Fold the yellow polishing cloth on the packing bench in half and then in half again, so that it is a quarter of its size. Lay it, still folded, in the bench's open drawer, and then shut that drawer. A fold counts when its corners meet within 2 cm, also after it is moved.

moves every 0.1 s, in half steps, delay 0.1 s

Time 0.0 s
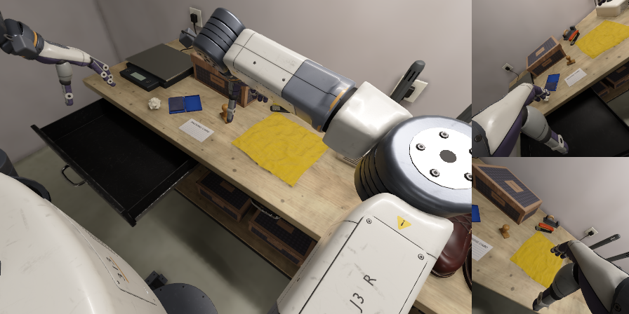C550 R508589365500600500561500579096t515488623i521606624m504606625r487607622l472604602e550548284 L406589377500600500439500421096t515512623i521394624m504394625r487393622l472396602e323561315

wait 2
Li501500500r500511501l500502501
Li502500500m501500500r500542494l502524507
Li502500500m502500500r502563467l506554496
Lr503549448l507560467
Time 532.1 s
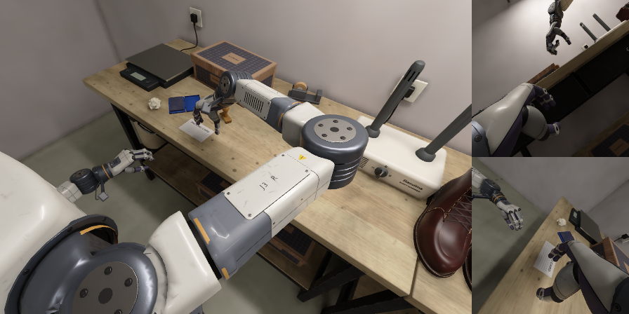C550 R480631391500600500421500561067t515506625i521588626m504588625r491533567l480535561e541569309 L416679387563562547451579462034t515478624i524429625m506428625r490460567l479461560e337651286

hold
hold
hold
hold
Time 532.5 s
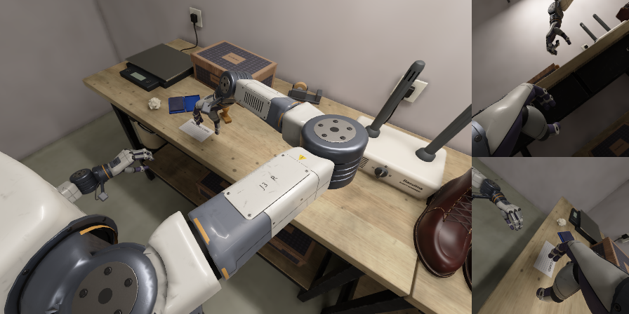C550 R480631391500600500421500561067t515506625i521588626m504588625r491533567l480535561e541569309 L416679387563562547451579462034t515478624i524429625m506428625r490460567l479461560e337651286

hold
hold
hold
hold
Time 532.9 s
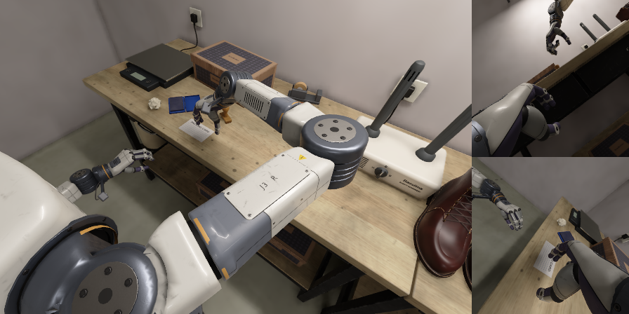C550 R480631391500600500421500561067t515506625i521588626m504588625r491533567l480535561e541569309 L416679387563562547451579462034t515478624i524429625m506428625r490460567l479461560e337651286

done
